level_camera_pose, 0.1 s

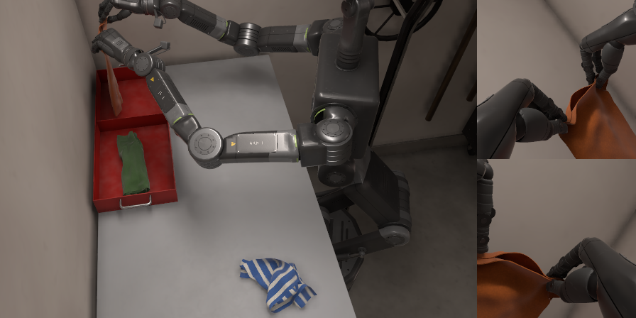R -435 895 1281, -78 62 -4, -62 -79 -3, 0, tips 16 41 125, 23 53 126, 8 52 126, -12 47 122, -28 49 109. L -416 906 1158, -63 62 47, 49 79 -37, 0, tips 16 -40 126, 22 -52 126, 4 -47 125, -13 -47 122, -28 -49 110. Base. Camera 1234, 0 79 62, 100 0 0
R391724570422562496438421497000t500500500i500500500m500500500r500500500l500500500 L396726540437562547549579463000t500500500i500500500m500500500r500500500l500500500 B500500500

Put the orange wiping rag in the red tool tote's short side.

R396727571423563496437423497001t505543474i495473487m496486493r500501500l500501500 L401729541438563547550578462000t505452474i496527486m501512493
